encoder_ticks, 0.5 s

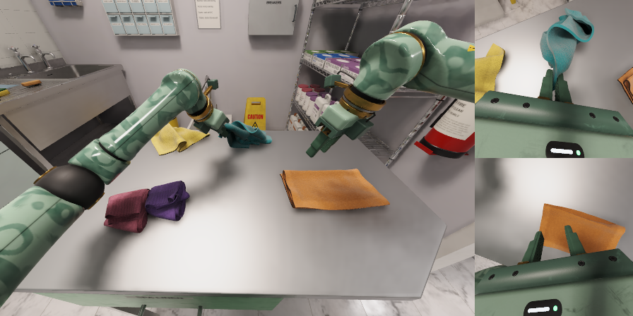R joints 129 51 -96 105 -105 99 -5, 549 -206 979, 17 20 -96, 50 -86 -9, 41. L joints 90 17 -52 80 89 -101 -139, 696 49 939, 46 -36 -81, -64 -77 -2, 7. Torso joints 179. Base. Head 0 40. Camera 227 0 1220, 77 0 -64, 0 -100 0
3510,2624,959,3246,850,3170,1992,41,3066,2240,1460,2962,3059,904,464,7,179,0,0,2048,2048,2502

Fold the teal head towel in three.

3510,2624,959,3246,849,3170,1993,41,3121,2307,1515,3142,3124,888,584,5,179,0,0,2048,2048,2502
